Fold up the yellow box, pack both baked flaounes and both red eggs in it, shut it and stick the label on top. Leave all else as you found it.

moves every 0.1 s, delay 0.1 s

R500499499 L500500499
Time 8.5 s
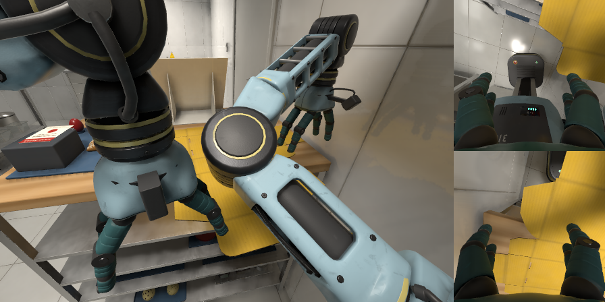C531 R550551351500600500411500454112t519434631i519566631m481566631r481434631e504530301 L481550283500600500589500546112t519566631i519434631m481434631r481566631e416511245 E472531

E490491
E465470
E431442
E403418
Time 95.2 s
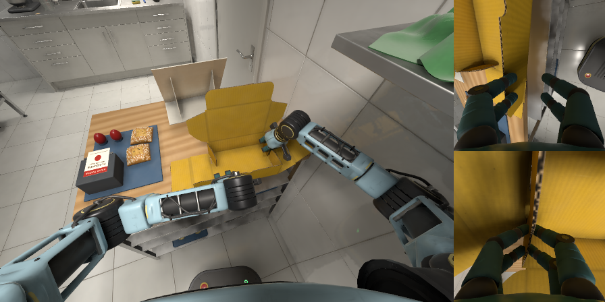C552 R542639366486591540406501465000t518494630i519507631m481501629r481487625e596590283 L499637316484588545528548417034t518525631i519475631m481474631r481526631e433599279 E494552

L507501499t500495500i500505500m500504500r500495500
L506501500t500495500i500504500m500504500r500495500
L505502500t500495500i500504500m500504500r500495500
L504502500t500495500i500504500m500504500r500495500
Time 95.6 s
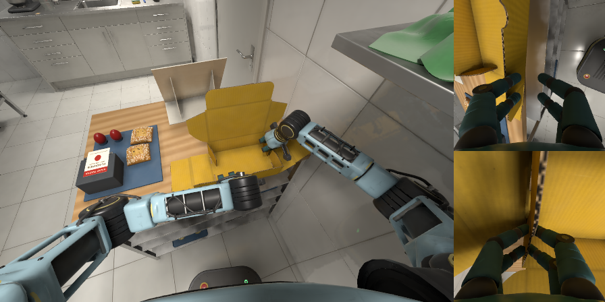C552 R542639366486591540406501465000t518494630i519507631m481501629r481487625e596590283 L501637316484588545528548417022t518519631i519481631m481479631r481521631e436599279 E494552

L503502499t500495500i500504500m500504500r500495500
L503501499501500500500t500495500i500504500m500504500r500495500
L502501499t500495500i500504500m500504500r500495500
L502501499i500504500m500504500r500495500
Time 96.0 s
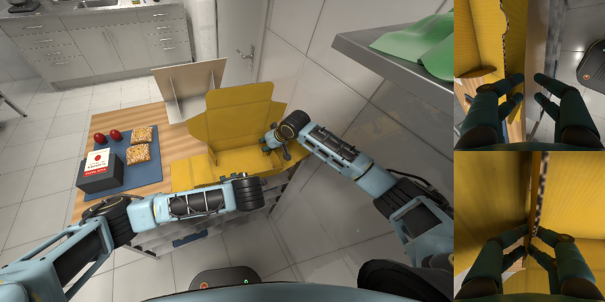C552 R542639366486591540406501465000t518494630i519507631m481501629r481487625e596590283 L503638316484587546528548417011t518513631i519486631m481483631r481515631e437599279 E494552

L502502499i500504500m500504500r500496500
L502502499m500504500
L502501499501500500500t500499500i500500501m500501500
Lt500496498i500504498m500505498r500494497
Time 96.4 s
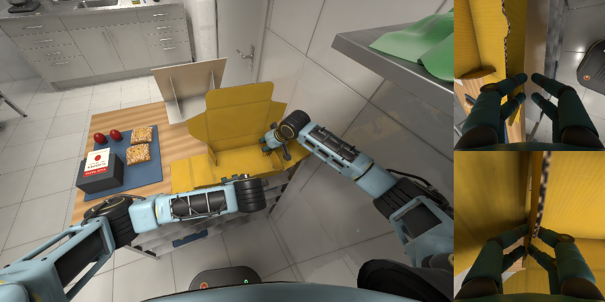C552 R542639366486591540406501465000t518494630i519507631m481501629r481487625e596590283 L503638316484587546528549417004t518510631i519490630m481488631r481511631e438599278 E494552

Lt500493497i500509496m500509496r500489495
Lt500501500i500500501m500502500r500501500
Lt500503502m500499502r500504502
hold
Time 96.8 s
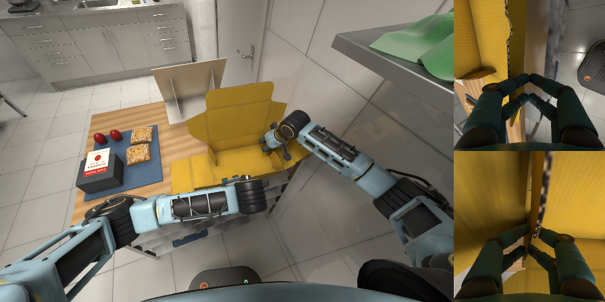C552 R542639366486591540406501465000t518494630i519507631m481501629r481487625e596590283 L504638316484587547528550418000t518508630i519493630m481491630r481507629e438599278 E494552

Li500497501
hold
hold
hold
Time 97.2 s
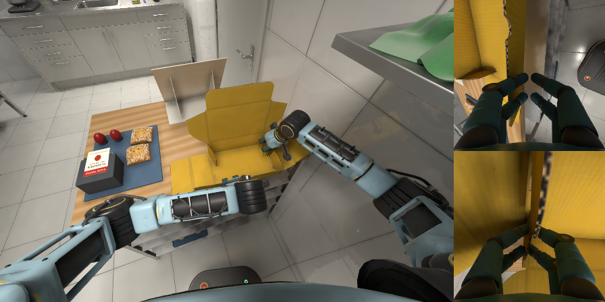C552 R542639366486591540406501465000t518494630i519507631m481501629r481487625e596590283 L504638316484587547528550418004t518510631i519490631m481490631r481510631e438599278 E494552

L499501500
hold
hold
L499500500
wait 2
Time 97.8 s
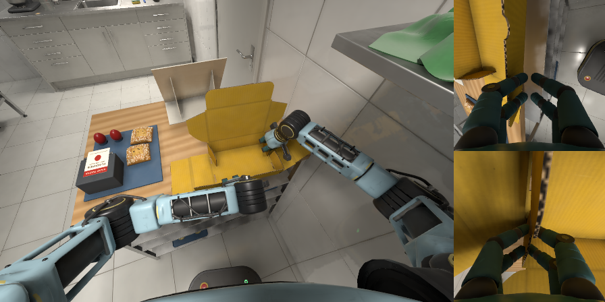C552 R542639366486591540406501465000t518494630i519507631m481501629r481487625e596590283 L504638316484587547528550418004t518510631i519490631m481490631r481510631e438599278 E494552

L498500497t500512500i500486500m500489500r500512500
L498500493t500523500i500471499m500477500r500524500
L498500490t500523499i500466497m500477499r500523500
L498500490t500515499i500471496m500484499
L497500490i500480496
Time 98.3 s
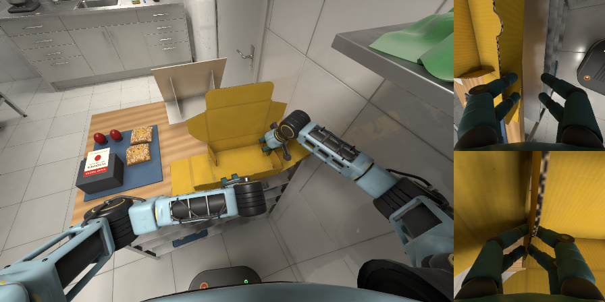C552 R542639366486591540406501465000t518494630i519507631m481501629r481487625e596590283 L503638314484587547528550418051t518532631i519465630m481470631r481530631e437600278 E494552

L496500491
L492501489500501500500i500494499
L486503488i500499501r500501500
L476507486501503500500i500503502
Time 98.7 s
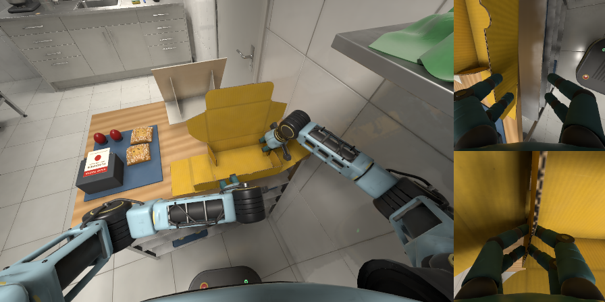C552 R542639366486591540406501465000t518494630i519507631m481501629r481487625e596590283 L502639311484587547527550418068t518535631i519451627m481465631r481534631e435601277 E494552

L467510484501503500500i500506503e463500491
L461512483501504501500i500510502
L459512483501504501500i500511502
L460511486501504501500
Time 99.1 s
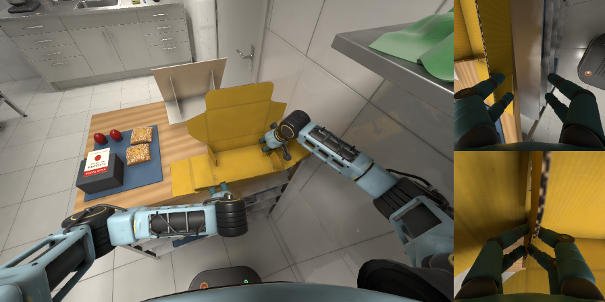C552 R542639366486591540406501465000t518494630i519507631m481501629r481488625e596590283 L492641306486586549524551417063t518535631i519456630m481465631r481535631e424601274 E494552

L462509490501503501500
L468503498
L474498506
L482492516498500500500e483487502
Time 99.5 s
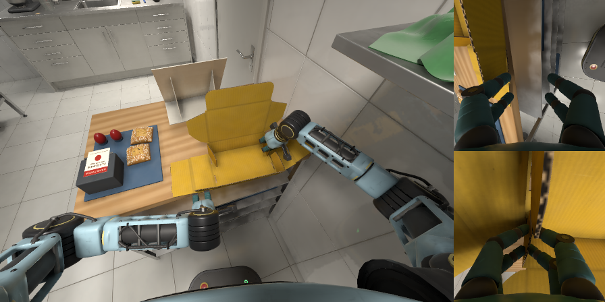C552 R542639366486591540406501465000t518494630i519507631m481501629r481488625e596590284 L479644303488585551521552417055t518535631i519464631m481465631r481535631e408599268 E494552

L489489523496500499500e490487508
L496487528495500499500e497488512
L501487530494500499500e503490514
L506487530494500499500
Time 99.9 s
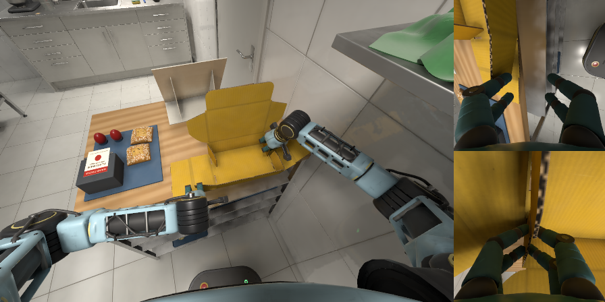C552 R542639366486591540406501465000t518494630i519507631m481501629r481488625e596590284 L475641309488587547521549415054t518535631i519466631m481465631r481535631e406595270 E494552

Rt500521488i500463472m500485491r500524485 L512488528494500498500
L518489524494500498500
L524491521494500498500i500497500
L528493516494500498500
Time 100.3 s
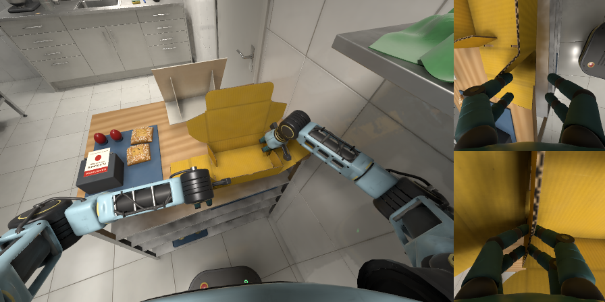C552 R542639366486591540406501465000t518494630i519507631m481501629r481488625e596590283 L478638319490591541522542412053t518535631i519467631m481465631r481535631e411593275 E494552

L530495512494500498500i500497500
L522497507i500497500
L512498503498501499500i500497500
hold
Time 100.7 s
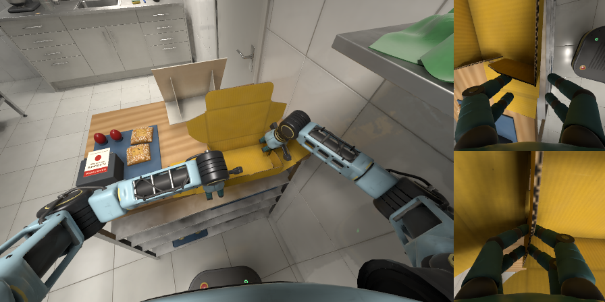C552 R542639366486591540406501465000t518494630i519507631m481501629r481488625e596590283 L488636323491594534522535409055t518535631i519465631m481465631r481535631e421593281 E494552

L500500499
hold
hold
hold
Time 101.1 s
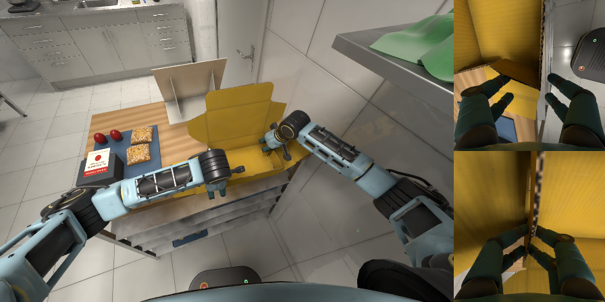C552 R542639366486591540406501465000t518494630i519507631m481501629r481488625e596590283 L488636323492594534522535409056t518535631i519463631m481465631r481535631e421593281 E494552

L504501499t500495500i500504500m500505500r500495500
L509501499499500500500i500505500
L514501498t500495500m500505500r500495500
L515500498t500495500i500505500m500505500r500495500
L513500498499500500500t500495500i500505500m500505500r500495500
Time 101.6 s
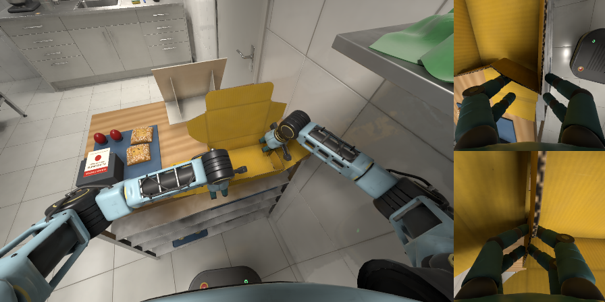C552 R542639366486591540406501465000t518494630i519507631m481501629r481488625e596590283 L491636323492594533522534408047t518530631i519467631m481470631r481530631e425594281 E494552

L511501499t500495500i500499500r500495500
L509501499t500495500i500498500m500505500r500495500
L508501499t500495500m500505500r500495500
L507501499t500496500r500495500
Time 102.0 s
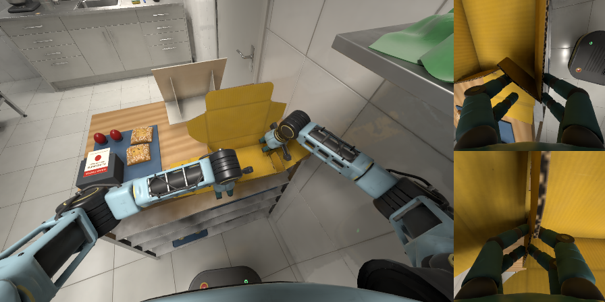C552 R542639366486591540406501465000t518494630i519507631m481501629r481488625e596590283 L495636323492594532522533408041t518525631i519468631m481474631r481526631e427594282 E494552

L507501499t500496500m500504500r500495500
L505501499t500495500m500504500r500498500
L504501499m500504500r500500499
L502501500501500500500t500501500m500504500r500501500
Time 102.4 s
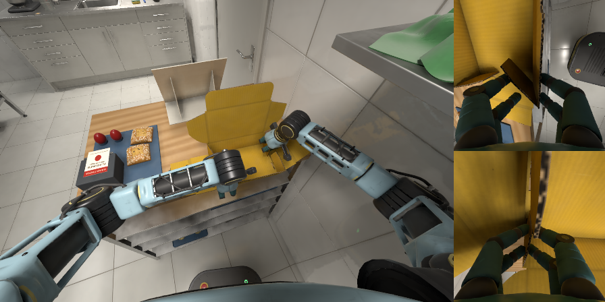C552 R542639366486591540406501465000t518494630i519507631m481501629r481488625e596590283 L497637322492594532522533408037t518520631i519467631m481480631r481521631e429594282 E494552

L502501500m500504500e500498503
L502501500m500504500
L502501500m500504500
Lm500504500
